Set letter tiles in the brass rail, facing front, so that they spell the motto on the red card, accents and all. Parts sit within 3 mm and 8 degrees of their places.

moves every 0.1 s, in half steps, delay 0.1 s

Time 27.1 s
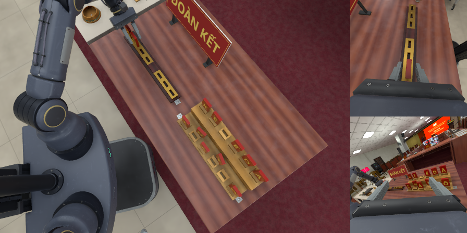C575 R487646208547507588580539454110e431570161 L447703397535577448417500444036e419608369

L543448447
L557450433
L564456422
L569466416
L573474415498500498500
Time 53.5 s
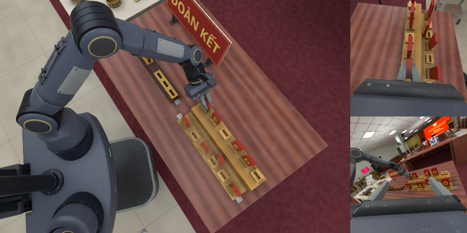C575 R487646207547507588580539454110e431570161 L526693312534579449417500444011e454592327

L501466504
L491448511
L477446521
L454462545
L432488564
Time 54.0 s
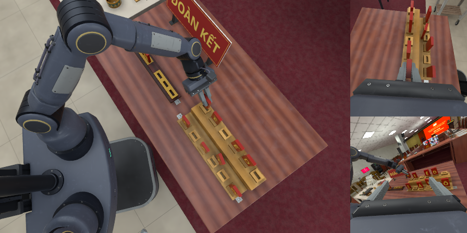C575 R487646207547507588580539454110e431570161 L522683315534579449417500444011e447585327

L420508574
L416516574
L418522574
L418526574
L418528574
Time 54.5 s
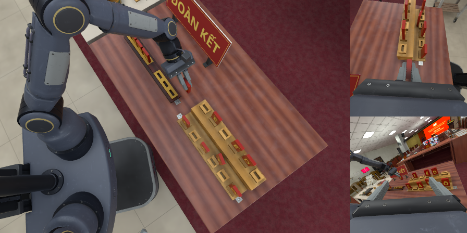C575 R487646208547507588580539455110e431570161 L503684331535579449417500444011e438582335

L419530572
L421532572
L425536569
L438540559
L454542545e497516521
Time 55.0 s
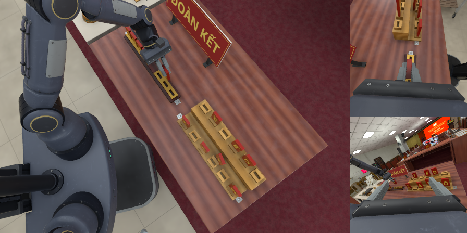C575 R487646207547507588580539454110e431570161 L482691349535579449417500444011e432585344

L472540528
L488536514
L497524506
L501514504
L503506504
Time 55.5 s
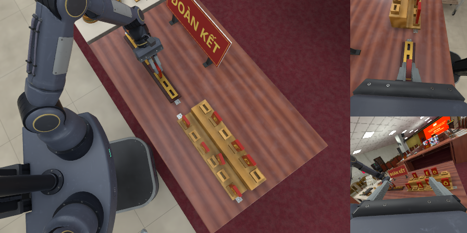C575 R488646207547507588580539454110e431570161 L475700355534579448417500444011e433590350

hold
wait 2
L501504504
L503508506
L503510506
L503512504
